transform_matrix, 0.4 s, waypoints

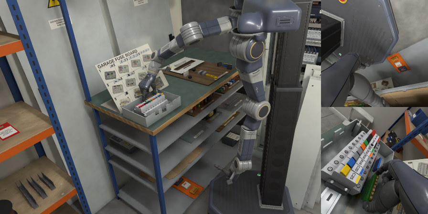R 581 -59 904, 2 0 -100, 52 85 1, 46, tips 15 6 124, 15 88 125, 7 44 64, -10 43 57, -21 41 52. L 170 92 513, 72 -58 -38, 49 6 87, 96, tips 15 12 123, 21 -106 124, 4 -106 125, -13 -107 122, -28 -104 102. Base. Camera 162 1231 1616, 23 -84 -50, -97 -21 -10
right matrix: -0.852 0.523 0.020 0.581 0.524 0.852 0.004 -0.059 -0.015 0.014 -1.000 0.904; gripper: 0.046; thumb: 0.015 0.006 0.124; index: 0.015 0.088 0.125; middle: 0.007 0.044 0.064; ring: -0.010 0.043 0.057; little: -0.021 0.041 0.052
left matrix: 0.480 0.494 0.725 0.170 0.814 0.056 -0.578 0.092 -0.326 0.868 -0.375 0.513; gripper: 0.096; thumb: 0.015 0.012 0.123; index: 0.021 -0.106 0.124; middle: 0.004 -0.106 0.125; ring: -0.013 -0.107 0.122; little: -0.028 -0.104 0.102
base: 0.000 0.000 0.000

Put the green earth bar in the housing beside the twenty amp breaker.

right matrix: -0.852 0.523 0.020 0.582 0.524 0.852 0.004 -0.059 -0.015 0.014 -1.000 0.908; gripper: 0.052; thumb: 0.015 0.001 0.124; index: 0.015 0.093 0.125; middle: 0.007 0.045 0.064; ring: -0.010 0.042 0.057; little: -0.021 0.041 0.053
left matrix: 0.480 0.494 0.725 0.171 0.815 0.056 -0.577 0.092 -0.326 0.867 -0.376 0.513
